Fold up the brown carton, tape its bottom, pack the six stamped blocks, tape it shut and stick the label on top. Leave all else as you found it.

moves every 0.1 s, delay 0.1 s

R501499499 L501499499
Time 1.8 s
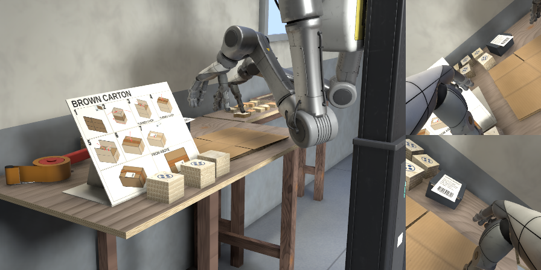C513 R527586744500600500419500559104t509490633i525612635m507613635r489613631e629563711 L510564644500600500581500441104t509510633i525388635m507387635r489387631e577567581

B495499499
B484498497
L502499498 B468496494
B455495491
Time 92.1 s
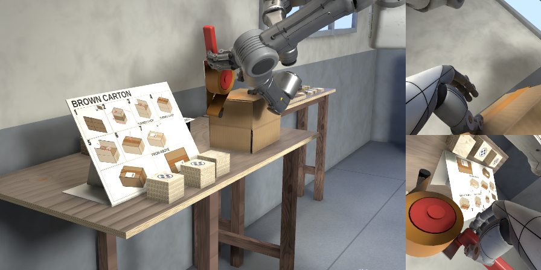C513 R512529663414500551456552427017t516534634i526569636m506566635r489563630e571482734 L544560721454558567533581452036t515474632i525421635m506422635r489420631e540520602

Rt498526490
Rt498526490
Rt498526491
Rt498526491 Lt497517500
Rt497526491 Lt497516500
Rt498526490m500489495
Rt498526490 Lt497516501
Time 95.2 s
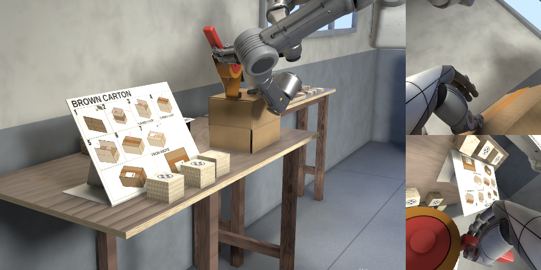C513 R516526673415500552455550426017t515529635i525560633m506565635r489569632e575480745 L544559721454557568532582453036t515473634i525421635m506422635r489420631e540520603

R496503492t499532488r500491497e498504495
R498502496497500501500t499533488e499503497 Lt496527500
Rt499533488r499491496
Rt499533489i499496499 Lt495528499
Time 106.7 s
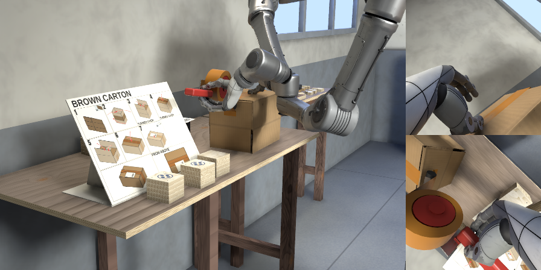C513 R505556645415500552509598515018t516534634i524570636m507565635r488560630e554479682 L544559722455558568533581451038t514476632i525421635m506422635r489420631e593562592

R498517495512500492500t495525491e509531486
R499512496509500494500t495525491m499492497e508522489
R500507498506500496500t495525491
Rt495525491
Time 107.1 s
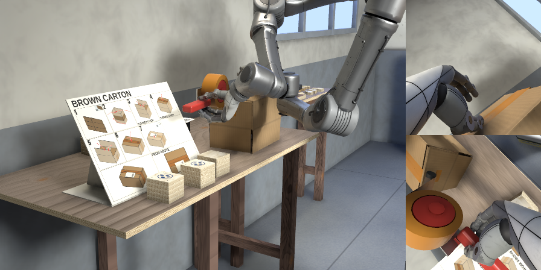C513 R504563643415501552519594530018t516533634i524570636m507565635r488560630e557492676 L544559721456559568533581451038t514475633i525421635m506422635r489420631e594562592

Rt495525491
Rt495525491 Lt497516501
Rt495525491
R501500502t495525491
R500503503502500499500t495525491e502508501
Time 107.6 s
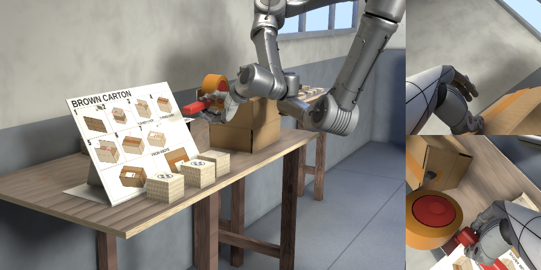C513 R504564643415501552519593531018t516533634i524570636m506565635r488560630e558493675 L544559721456559568533581451038t514476634i525421635m506422635r489420631e594562592

R500505505503500499500t495525491e504513505
R501505507503500498500t495525491e503513505 Lt497517501
R502504507t495525491e502510505
R503505505t495525491e503511506
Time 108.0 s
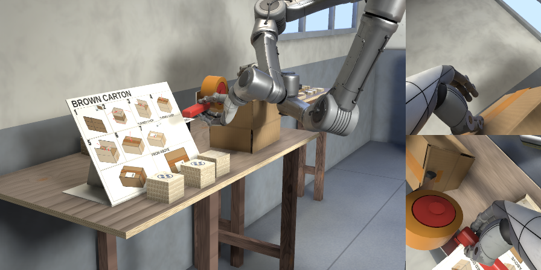C513 R503566645415501552521592533018t516533634i524570636m506565635r488559630e558497676 L544559721456559568533581451038t514476634i525421635m506422635r489420631e594561592

R503505503t495525491e504512504
R502507503501500500500t495525491e505514503
R502509503t495526491e505514501 Lt497518501
R502510502t495526491e506514500
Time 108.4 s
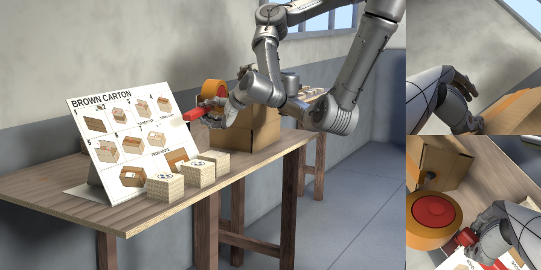C513 R504569645414501552521592533018t516533634i524569635m506564635r488559630e560502678 L544559721456558568533581452038t514476634i525421635m506422635r489420631e594561592

R502509502501500501500t495526491i499478492e507514501
R502509502t495526491e507513501
R502508503500500500500t495526490e505512502
R501505503t495527490i498480492m500494497e505511503
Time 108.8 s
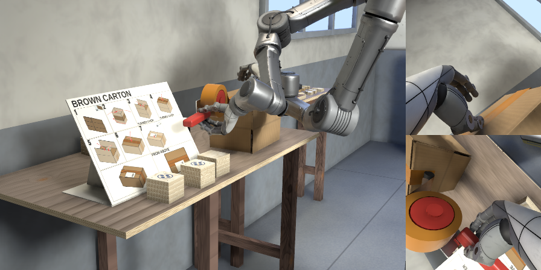C513 R504574645414500552520593533018t515532634i525568635m506564635r488559630e562508678 L544559721456558568533581452038t514476634i525421635m506422635r489420631e594561592

R501502503t495527490 Lt497519500
R502500503t495528490i498481493
Rt495528490m500495498
Rt495528490
Rt495528490i497482493
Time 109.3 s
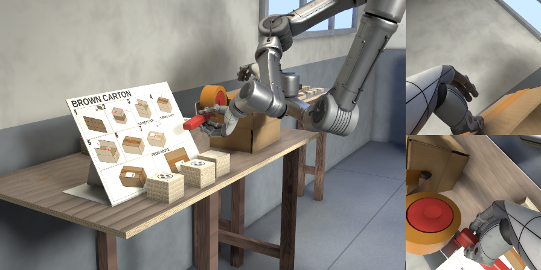C513 R504575645414500551520593532018t515531634i526568635m507563635r488559630e564511679 L544559721456558568533581452038t514476634i525421635m506422635r489420631e594562592

R502494504499500501500t495528490e500502507 Lt497519500
R502488504496500503500t495528490e500504516
R503480505492501506500t495528490i498481493
R504473506488501508500t495528490e492487528 Lt497519501
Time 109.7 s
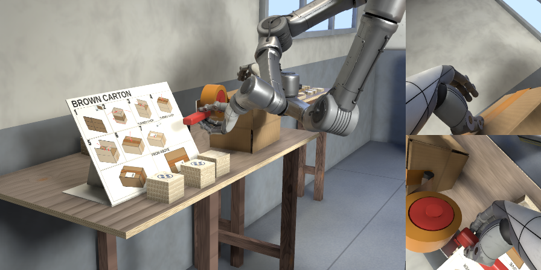C513 R504572645414501551517595527018t515532634i525568635m507563635r488559630e563511682 L544559722456558568533581452039t514476634i525421635m506422635r489420631e594562592

R505469508486500509500t495528490i498480492e491483533 Lt497520501
R506468510486500509500t495528490e493485534
R508469513486500510500t495528490e496489535
R510470515486501510500t495528490e499491536
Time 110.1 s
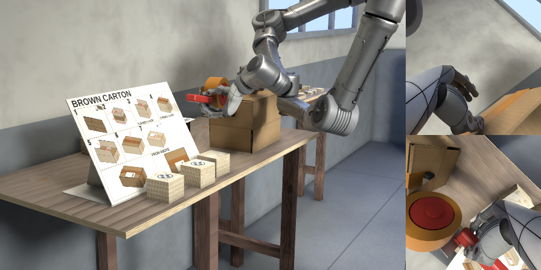C513 R506559648414501551504600505018t515532634i525569635m507564635r488558630e560506696 L544559722456558568533581452039t514476634i525421635m506422635r489420631e594562592

R511471516486501509500t495527490e501492535
R511471516487500509500t495527490
R512473517487500510500t495527490i498480492 Lt497520500
R513474519486501510500t495527491
